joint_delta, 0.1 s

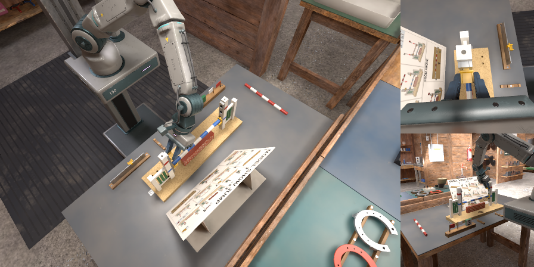R joints -30 52 -41 96 0 40 92, 616 -98 963, 0 -52 -86, -100 0 1, 25. Torso joints 610. Base. Camera 933 -243 1686, -36 34 -87, 73 69 -3

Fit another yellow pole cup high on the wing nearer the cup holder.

R500500500498500502500519 B500500500
